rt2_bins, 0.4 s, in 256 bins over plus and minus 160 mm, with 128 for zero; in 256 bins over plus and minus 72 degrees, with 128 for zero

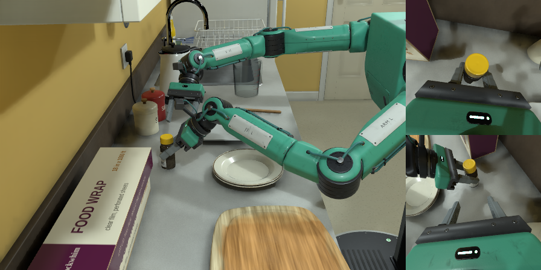R 789 114 106, 16 72 -68, 98 -21 1, 68. L 823 234 53, 76 -4 -64, -6 -100 0, 41. Camera 630 1330 642, 7 -90 -44, -100 -6 -3

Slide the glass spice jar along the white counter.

0 128 128 128 128 128 128 98 129 128 127 128 128 128 111
